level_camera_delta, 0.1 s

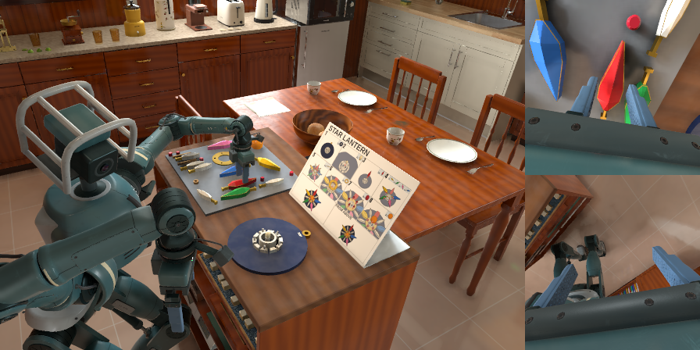R -133 632 529, 0 100 0, -1 0 -100, 110. L -54 861 1294, 0 100 1, 47 1 -88, 43. Base. Camera 911, 1 55 83, 100 -2 0

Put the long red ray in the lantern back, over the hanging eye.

R500500500 L501516499 B500500500
